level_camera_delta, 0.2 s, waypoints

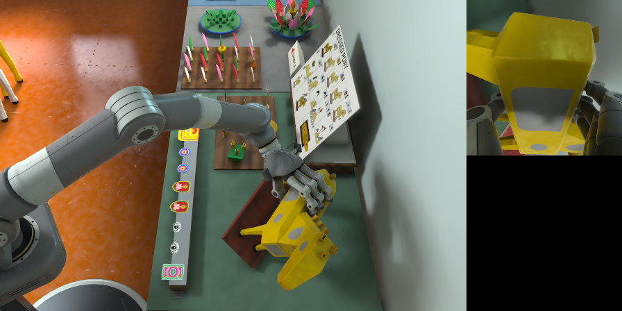R 191 1068 688, 52 63 -57, 52 -77 -37, 103, tips 0 -69 175, 30 68 177, 0 57 179, -30 57 179. Base. Camera 1266, -1 78 63, 100 1 0

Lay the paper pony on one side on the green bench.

R492508497508511512485t500530500i500479501m500490500r500488499 B500500500
